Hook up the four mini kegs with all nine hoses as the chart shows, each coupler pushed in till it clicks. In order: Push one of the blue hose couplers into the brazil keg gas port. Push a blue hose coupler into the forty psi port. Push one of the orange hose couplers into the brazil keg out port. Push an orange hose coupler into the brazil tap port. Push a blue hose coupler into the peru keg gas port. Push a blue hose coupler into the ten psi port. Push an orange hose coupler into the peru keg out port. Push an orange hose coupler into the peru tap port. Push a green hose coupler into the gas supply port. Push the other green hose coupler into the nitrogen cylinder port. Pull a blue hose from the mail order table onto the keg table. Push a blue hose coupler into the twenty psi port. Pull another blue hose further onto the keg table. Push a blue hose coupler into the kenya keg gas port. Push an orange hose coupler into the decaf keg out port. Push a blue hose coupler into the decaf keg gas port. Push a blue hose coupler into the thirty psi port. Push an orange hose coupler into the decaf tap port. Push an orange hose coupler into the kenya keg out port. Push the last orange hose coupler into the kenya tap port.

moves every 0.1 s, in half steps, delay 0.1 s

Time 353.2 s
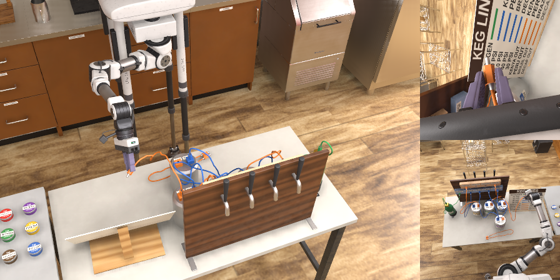C545 R432826539518580444435553555017e382799651

R603404510469466498500
R609410512466466503500
R615418513465466505500
R620428515467468507500
R622434515470470510500
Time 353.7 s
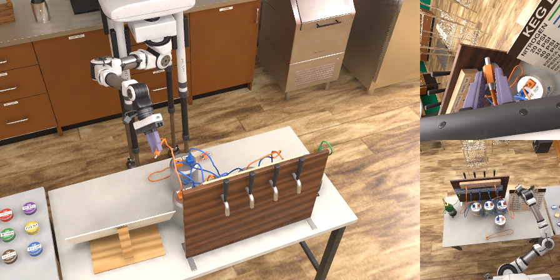C545 R460804542535563431423561516017e386794650

R626444516474472511500
R630454517478474511500
R633470516485476508500
R635484515492478508500
R635502515502480509500
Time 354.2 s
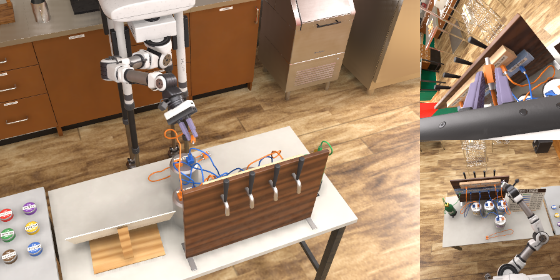C545 R494794546546555431417554488017e401789642

R634516517510480509500
R631532520512482510500
R629544521511484513500
R620558523507484519500
R610568529503484526500
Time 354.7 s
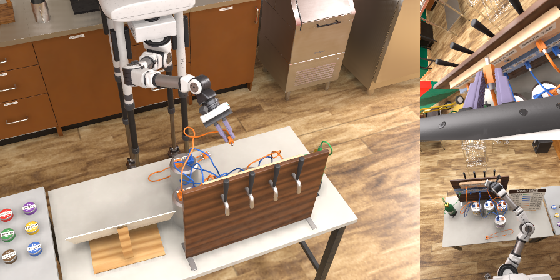C545 R528802551549566444414546478017e428790634

R593586532495486534500
R575596535484488541500
R557602534479490544500
R546596529482490543500
R537578510487494534500
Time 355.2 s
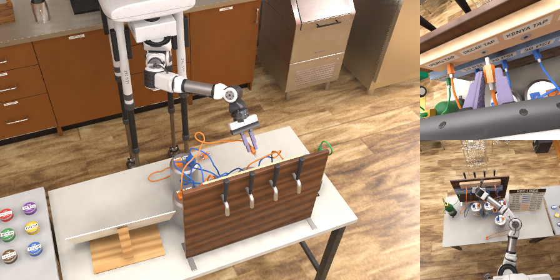C545 R547827559530574440407510465017e448792633

R528558487492496523500
R522538467
R518526459
R512512472498500499500
hold
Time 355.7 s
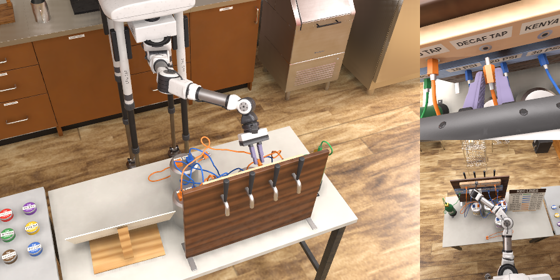C545 R552837552524575438407499463017e459798633

hold
R498498499
hold
hold
hold
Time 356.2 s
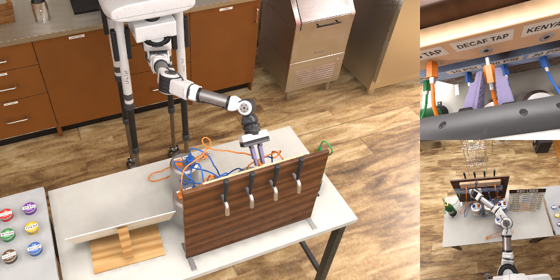C545 R552837552524574437407499463017e459798633

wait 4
R501500496502500501500
R502500492504500501500
R503500488504500501500
R505500489
R505500489
R505500491
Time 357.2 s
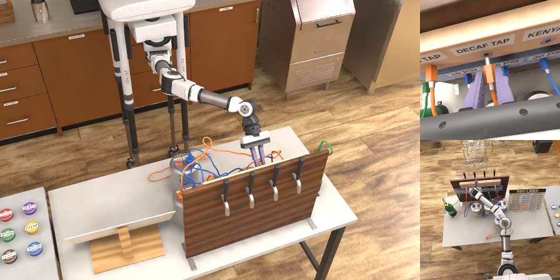C545 R553837550524576439407499463017e463799633

R502500492
R502500492
R502500492
R502500492
hold
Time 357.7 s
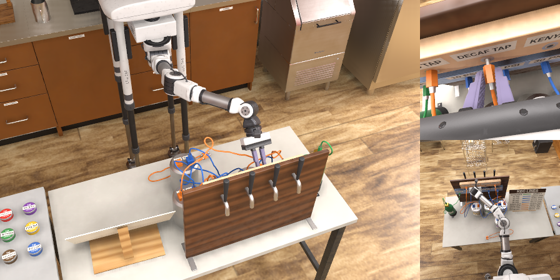C545 R554836548524576439407499463017e465800634

hold
R505502491498500499500
R506504485496500499500
R508504479
R508504479496500499500
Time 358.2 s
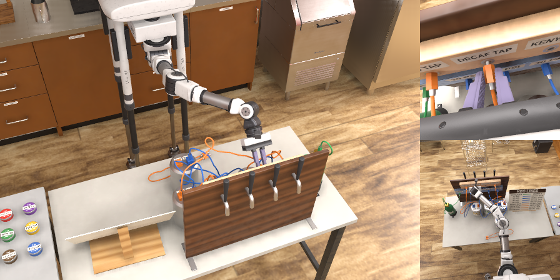C545 R554836547524575438407499463017e467801634

R509506475
R509506474495500496500
R508506479
hold
hold
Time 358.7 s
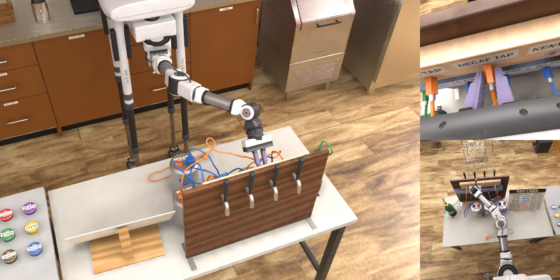C545 R555836546523575438407499463017e470802635

hold
R506504485497498497500
R502502492499498498500
R501502496500500500500
R500500500500500500500
hold
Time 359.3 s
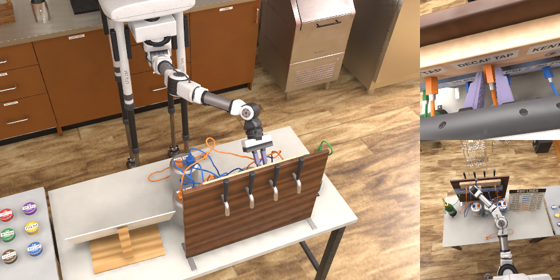C545 R555836546524576439407499463017e469801634

R500500500
hold
hold
R499500502502500501518
hold
hold
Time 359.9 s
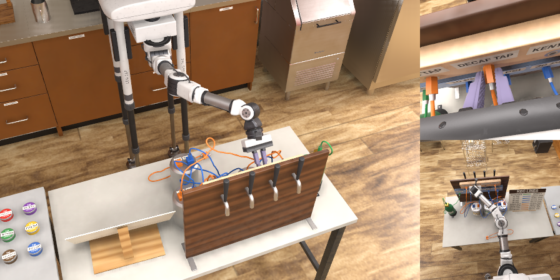C545 R555836546524576439407499463017e468801635

hold
hold
R500500500
hold
hold
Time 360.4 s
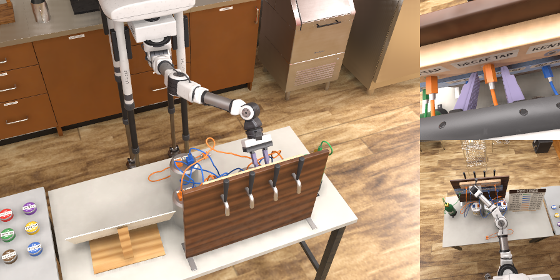C545 R555836546524576440407499463035e469801635

hold
hold
R492468521
R483438545503500497500
R469422572514498487500
R458432592529498477500
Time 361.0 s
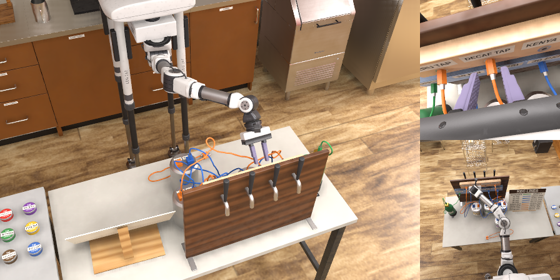C545 R552827554527577442407504462035e459794634

R446452605540506469500
R435474613545514467500
R427486615546520469500
R424488616547524472500
R424492616548526476500
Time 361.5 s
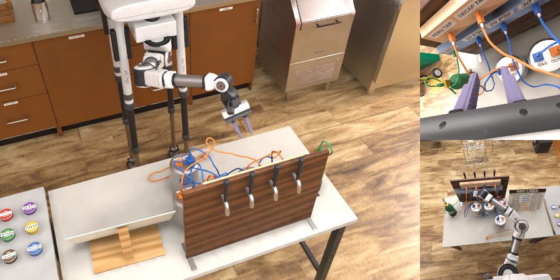C545 R535819583543584467410540483035e427789634

R422498615548526478500
R424506616551526481500
R424516616553528481500
R428528617558530485500
R430540616560530487500
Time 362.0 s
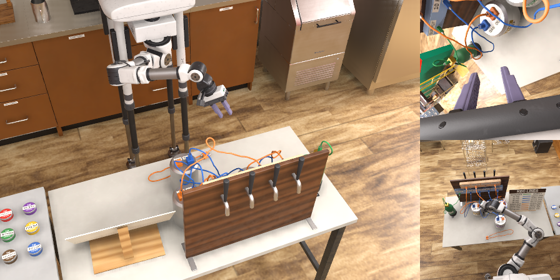C545 R516822613553584492419553526035e400794641

R433552612562528492500
R436562609564528495500e422560532
R441572606565528499500e428564534
R447580601563528503500e434566536
R451590592560526506500e440566537
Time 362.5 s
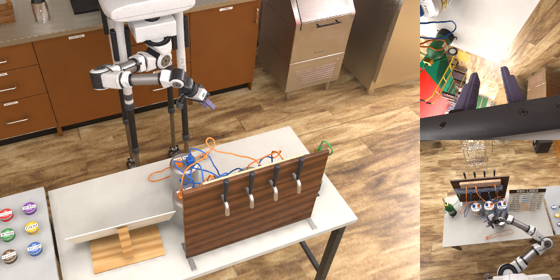C545 R500838641558579522434529569035e380808650

R455598581554524507500e448564539
R461610566545520508500
R469620552536516512500
R481628530523512513500
R491632510511510511500
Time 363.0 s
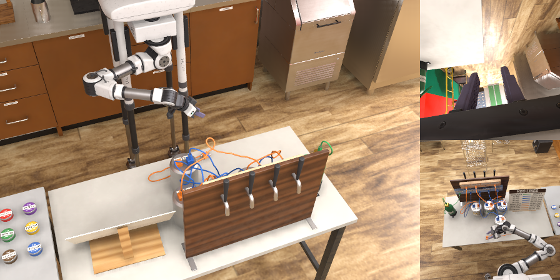C545 R491864656557572539446497584035e371820657

R499634489497506512500
R505634476489502511500
R509630469485500510500e529536471
R509622469485502508500e530544475
R507602475488502507500e531536478
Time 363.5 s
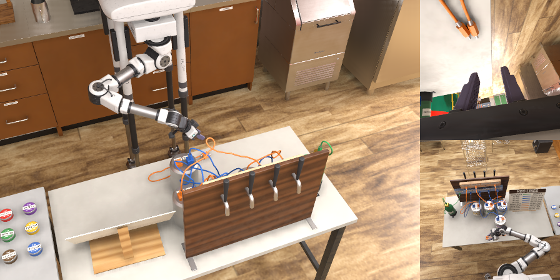C545 R493901651552579533450497587035e377831652

R505576481490500507500e527518478
R503542488493500504500
hold
hold
hold
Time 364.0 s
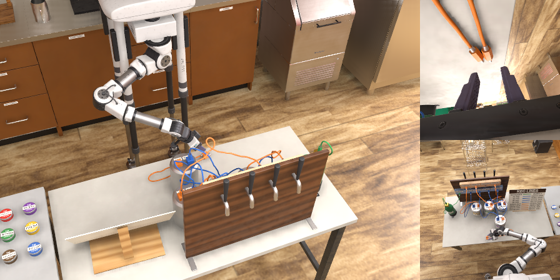C545 R493911648550582529450500587035e380834649

hold
hold
R488514497500500500497
R475530493
R469538491
R471538492
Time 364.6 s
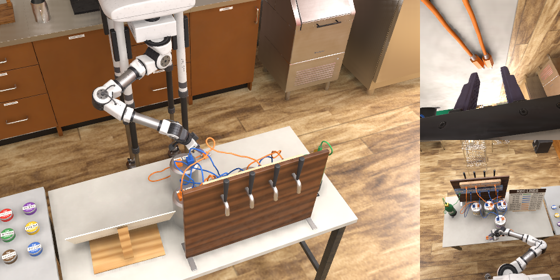C545 R489916647550582529450500587032e378836651

R483538495500498500500
R492538498
R498532499
R501526498
R504514493
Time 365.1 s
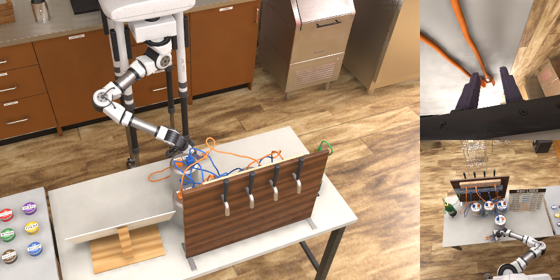C545 R487925646550581529449500586032e378841652

R510504486
R513500483
R514500485
R513500497
R513498512e505506497
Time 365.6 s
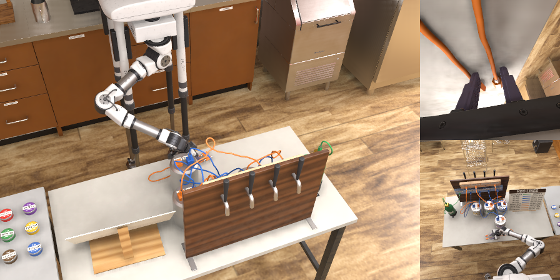C545 R490925643550582529449500586032e381842650

R518500524
R525500530
R528500526
R524500519
R516500511
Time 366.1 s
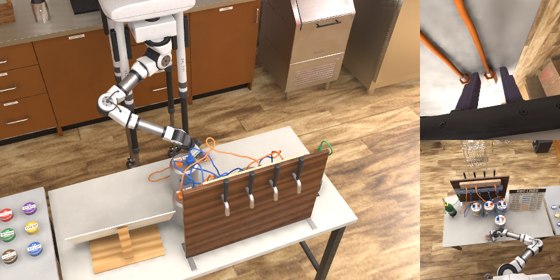C545 R496925650550582529449500586032e385843647

hold
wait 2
R498500499500500500468
hold
R500500500
hold
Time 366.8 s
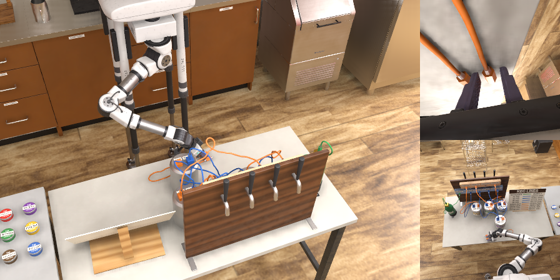C545 R497925650550582529450500586024e385843647

hold
hold
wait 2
R500476500
R502452501498500499500
R506434500494496498500
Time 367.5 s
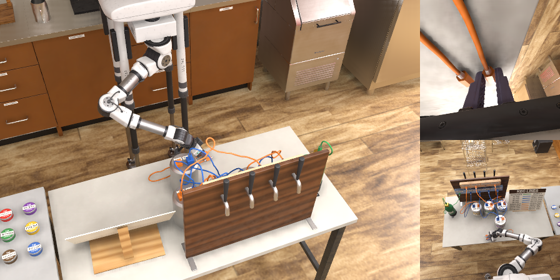C545 R497924650550582529450500586017e385842647

R510428501492494498500
R512422501492492498500
R512422501490492497500e499456496
R514422502490492497500e497460497
R513418504490492499500e499454496
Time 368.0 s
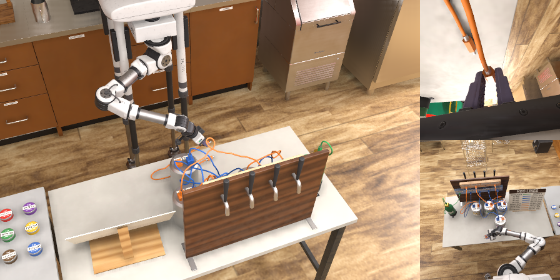C545 R499903650550583525445508583017e384828645

R514400502488492499500
R514376502488492499500
R518358503485488496500
R522350502481484495500e505432504
R527346499474480491500e507440504
